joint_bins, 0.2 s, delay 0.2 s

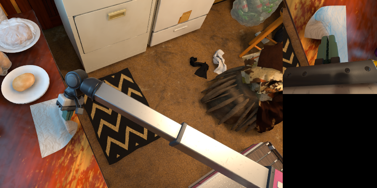R joints -124 94 333 331 45 -94 29, -837 925 870, -57 -41 -71, -78 1 62, 2. Camera -736 585 1641, 29 34 -90, 87 -48 10

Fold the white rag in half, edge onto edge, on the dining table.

133 120 118 119 177 139 92 1
